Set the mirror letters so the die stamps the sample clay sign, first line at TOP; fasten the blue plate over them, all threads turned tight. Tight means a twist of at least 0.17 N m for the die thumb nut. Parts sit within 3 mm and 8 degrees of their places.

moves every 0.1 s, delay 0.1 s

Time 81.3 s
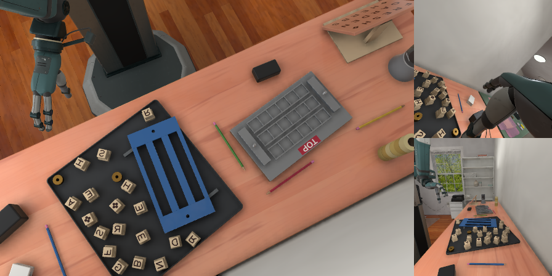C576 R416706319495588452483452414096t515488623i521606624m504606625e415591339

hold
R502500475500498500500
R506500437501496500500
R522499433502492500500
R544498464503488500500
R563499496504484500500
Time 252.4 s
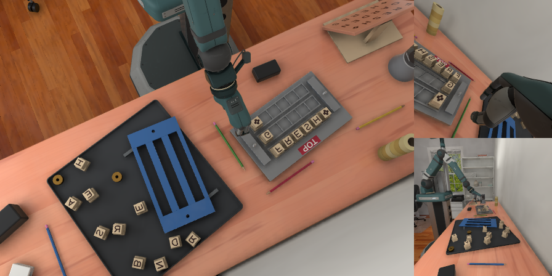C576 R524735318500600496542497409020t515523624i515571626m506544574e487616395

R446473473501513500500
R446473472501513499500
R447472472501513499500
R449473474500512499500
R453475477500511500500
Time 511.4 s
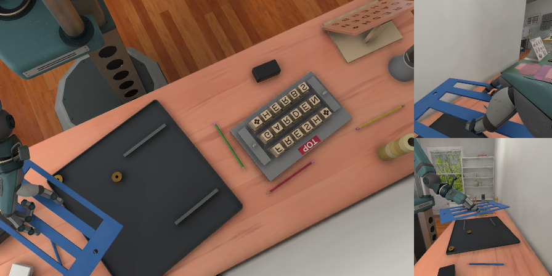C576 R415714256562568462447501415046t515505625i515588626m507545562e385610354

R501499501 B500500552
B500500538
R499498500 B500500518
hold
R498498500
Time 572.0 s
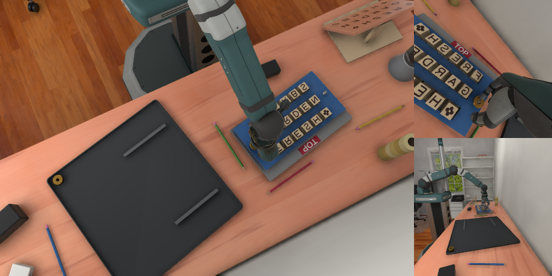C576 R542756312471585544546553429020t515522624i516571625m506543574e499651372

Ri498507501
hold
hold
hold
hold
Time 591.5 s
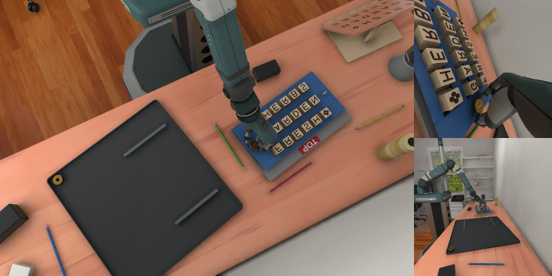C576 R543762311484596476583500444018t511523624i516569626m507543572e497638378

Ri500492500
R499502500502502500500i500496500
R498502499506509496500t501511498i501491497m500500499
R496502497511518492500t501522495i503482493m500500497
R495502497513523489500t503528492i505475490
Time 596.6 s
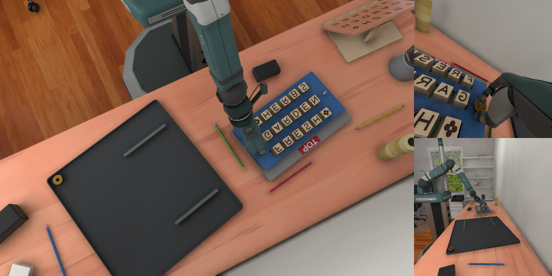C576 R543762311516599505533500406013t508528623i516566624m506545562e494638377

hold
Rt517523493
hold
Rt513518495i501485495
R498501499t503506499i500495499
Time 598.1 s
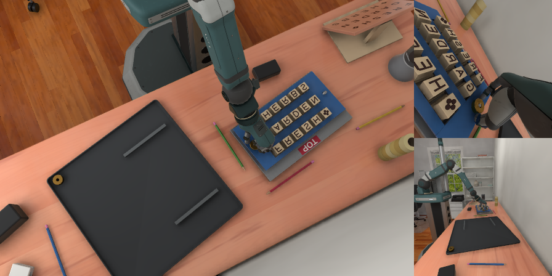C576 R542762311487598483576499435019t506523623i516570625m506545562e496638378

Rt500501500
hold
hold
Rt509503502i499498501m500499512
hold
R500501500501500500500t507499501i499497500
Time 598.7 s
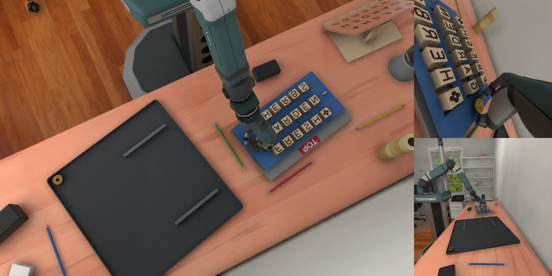C576 R543762311484596476582499443018t508524623i516569625m506544564e497638378

Ri499495500
Ri500494500m500500501
R499501500501502499500
R498501499506509496500t502507499i501495498
R497501498511517492500t502517496i502486495m500500497
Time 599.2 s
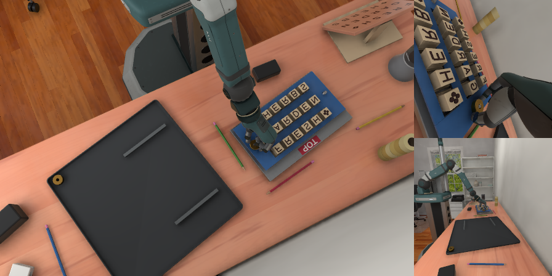C576 R543762311484596476582500443018t514522624i515566626m506544574e497638378

R496501497513522489500t503526493i504477491
R496500497512524488500t504527492i504475490m500500497
R495500497510524487500t506526492m500500497
R495501498509523487500m500500497
R494500498508523486500t509525492i504476491m500500497
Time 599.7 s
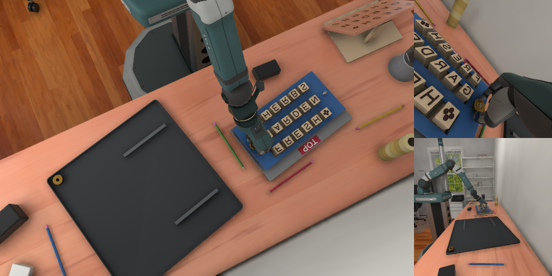C576 R543762311498600498558500418014t510525624i515564625m506544571e495639377

R493501499507523485500t511525492m500500497
R493501499506524484500
R492501499505522484500t515524493m500500497
R493501499503515489500t518523494m500500497
hold
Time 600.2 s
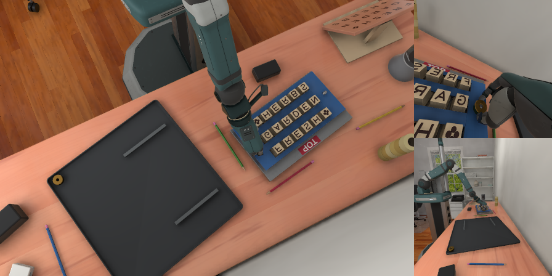C576 R543762311524597506523500403011t503528622i517565625m506544566e494638376

Rt521522494m500501498
hold
Rt515517496i502481494
R496502500t506506499i500493498
R497502500501501500500t500499500i500501500m500499501
R498501499500499502500t500496500i499503500
R499501499499494505500t500494501i499504500
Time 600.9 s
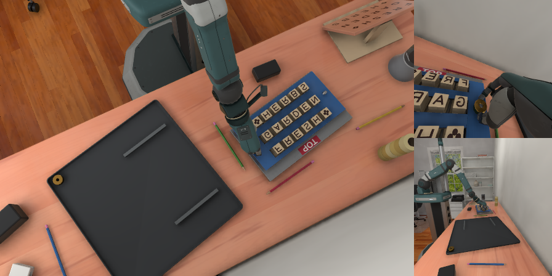C576 R543762311528596506519500402012t502528622i518567626m506544564e494638376

R501501499496483512500t507492502i498506500m500499505
R503500500492473519500t511492502m500500506
R504500502489466522500t513493502i498504499m500500506
R504500503487465522500t510496501i498503499m500500505
R504501503486467519500t503500501i499503500m500500504
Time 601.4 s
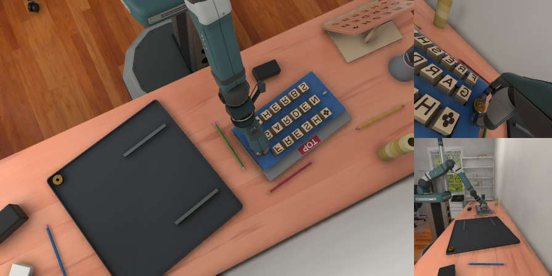C576 R542762311499600499556500417024t515519624i515573625m506544570e495638377

R502501503486472515500t499501500m500500503
R501501502490483509500t497509499i501493499m500500501
Rt499517497i502483497m500500497
R500501500499499500500t501523494i503477494
Rt501515496i502487497m500500497
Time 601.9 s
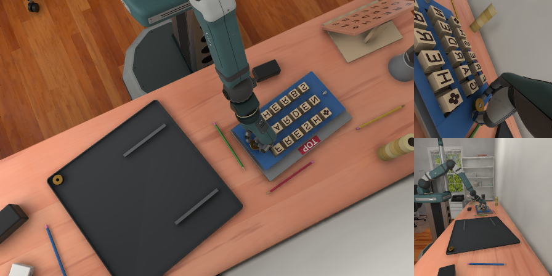C576 R542762311484597480580500440015t515526624i516567624m506543572e496638378

Rt501508498i501493499m500500497
R501500499t501512498i501489498m500500497
R501500499499500500500t501515496i501486496m500500497
R501500499t502519495i502484495m500500497
Rt502522493i502482494m500500497
Rt503524492i503480493m500500497
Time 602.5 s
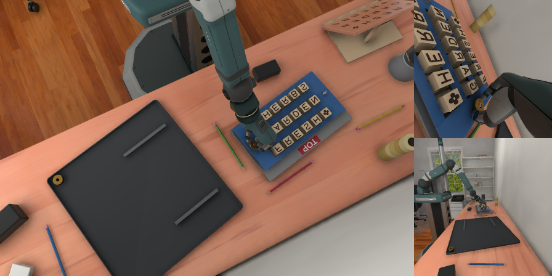C576 R543762311485597479580500440014t515526624i515566624m507543567e497638378

R501500499500501499500
R500500497504508496500m500501498
R499499496508515492500
R498499496510520490500
R497499496510521489500
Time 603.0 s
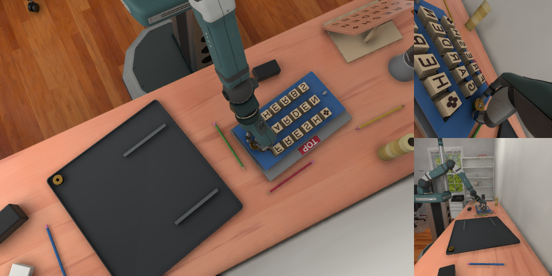C576 R543762311488598486574500433014t514526624i516565624m507544563e496638378

R497500496509521488500
R496500497508521488500
R496500497507521487500t509525492i502482494
R495500498507521486500
R494500498506521486500t513525492
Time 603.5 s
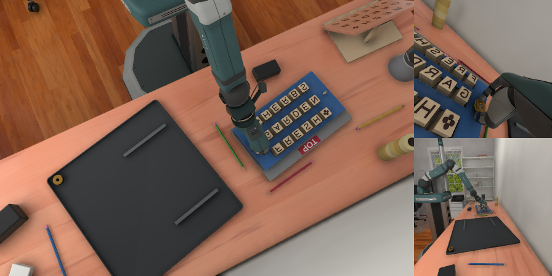C576 R543762311506600503546499411014t508526623i517565624m507544563e495639377

R494500498505520486500
R495500498503513490500t517524493
hold
R496500498t520523493
hold
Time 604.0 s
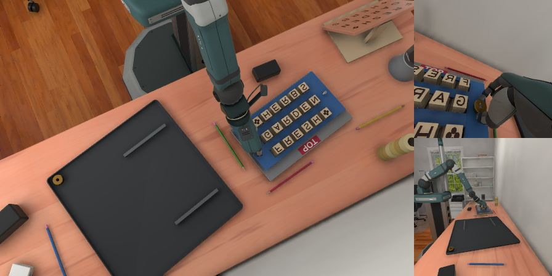C576 R543762311525597505523499403012t505528622i517565624m507544563e494638376

Rt514518496i501486496
R494500498501502499500t506506500i500495499
R492499498t500499500i500501500
R495493498t499496500i499503500
R499484499500500500500t499495500i500504500
R499473499i500503500
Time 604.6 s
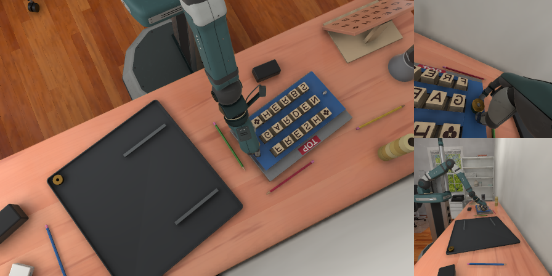C576 R541761310525597506521500402015t506526623i517568625m507544563e493637376

R492468499500501501500t504495501i499502500m500499504
R474473496501503502500t507496501i498502500m500500506
R456483494501505503500t507497501i498503500m500500506
R443492491502507504500t506499501m500500506
R437498490502508504500m500500505
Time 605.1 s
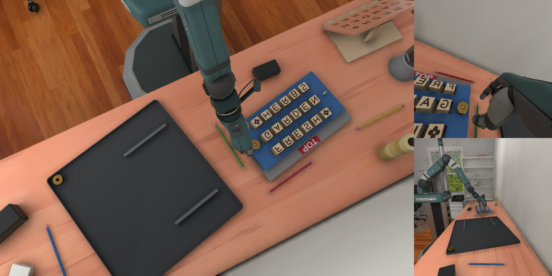C576 R532748309523597505518501402023t511520624i516572625m507544568e486628381

R435501490502508504500m500500504
R434502490502508504500
R434502489503509504500t501500500
R434502489503509504500
R434502489503509504500
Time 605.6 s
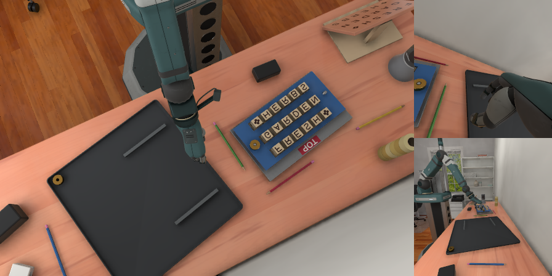C576 R500749304517598506503505400024t514520624i515573625m507544574e472624379

R433502489503508504500
R433503489504508504500
R433503490504509503500
R433503490503509503500
R433502490503508503500
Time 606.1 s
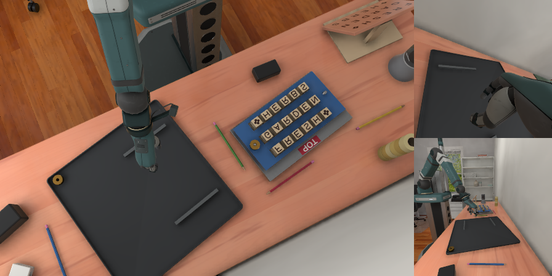C576 R468750298513599510487511401024t515520624i515573625m507544574e458625376

R433502489504508503500
R433502490504508502500
R433502490504507502500
R433502490503507502500
R433503490504506502500
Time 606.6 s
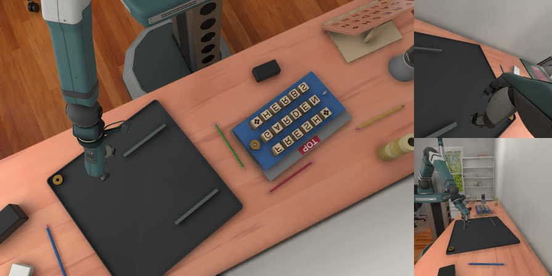C576 R435751293510598515473517405024t515520624i515573625m507544574e444630372

R434504490504506502500
R436505491504506501500
R441508492503505501500
R451514493502504501500
R462520495502502501500
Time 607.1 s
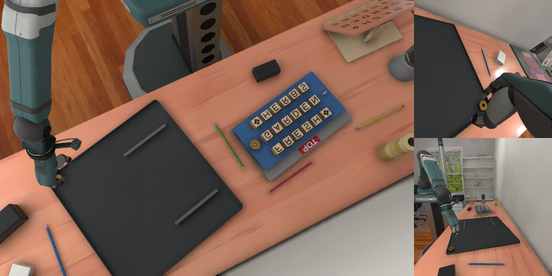C576 R403753288510597521463523410024t515520624i515573625m507544574e429640369

R478522497
R491519500
R498511501
R500504501
hold
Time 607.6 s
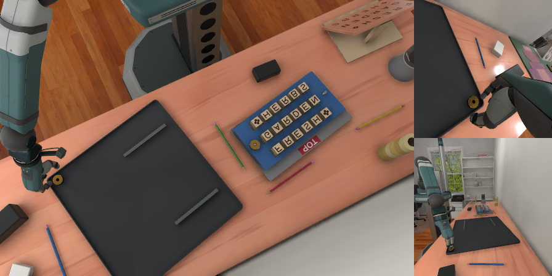C576 R393763287510597523461525411024t515520624i515573625m507544574e423650366

hold
R505501504
R509502507
R509504507
R506506505
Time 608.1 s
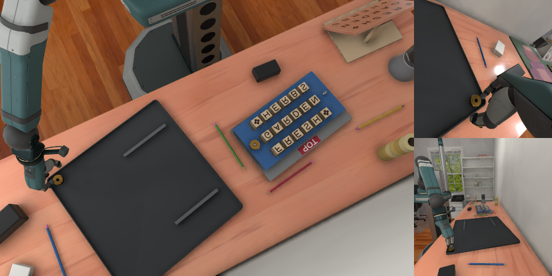C576 R394763288510597522461524411024t515520624i515573625m507544574e424649366

R503508503500500500500
R502508501
R505505500500499500500
R509502499500498500500
R513501499500498500500i500502501
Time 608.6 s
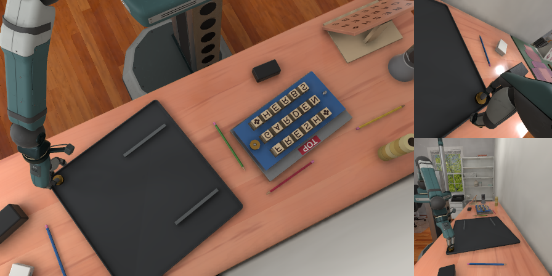C576 R396766289510597522461524411024t515520624i515573625m507544574e425650366

R515502499500498500500
R517503499501497500500
R518503498i502501501
R515499498
R507493499501499500500
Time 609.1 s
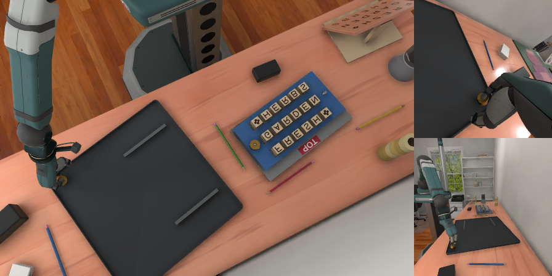C576 R402765289509597521464523409024t515520624i515573625m507544574e427648366

R502492500
hold
Ri499499499
hold
R499500500
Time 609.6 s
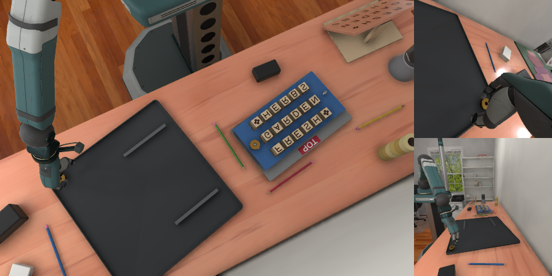C576 R404763289509597522465524409025t515520624i516575626m507544574e428646366

R493499500503501499500
R484499500506503498500
R476499500509504496500
R473498500510504496500
R477500500509503496500
